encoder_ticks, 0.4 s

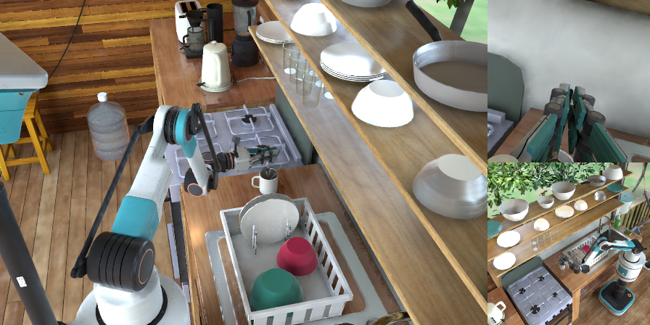R joints 27 71 155 -88 58 89, 643 -550 190, 9 -100 -3, -100 -9 0, 7. Torso joints 316. Camera -783 -116 1334, 76 -17 -62, -22 -98 0
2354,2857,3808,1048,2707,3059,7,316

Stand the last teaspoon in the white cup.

2352,2930,3834,1051,2710,3058,0,316
